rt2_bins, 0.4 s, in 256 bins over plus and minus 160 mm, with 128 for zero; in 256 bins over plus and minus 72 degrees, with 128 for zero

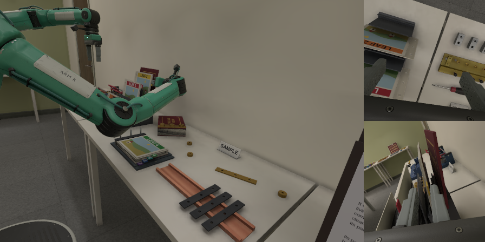R 740 -100 261, 15 99 -6, 95 -16 -26, 18. L 544 198 363, 0 0 -100, 0 100 0, 110. Base. Camera 97 -930 395, 69 66 -31, 71 -71 6

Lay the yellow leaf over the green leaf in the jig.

0 134 131 134 132 124 132 213 128 128 128 128 128 128 0 128 128 128
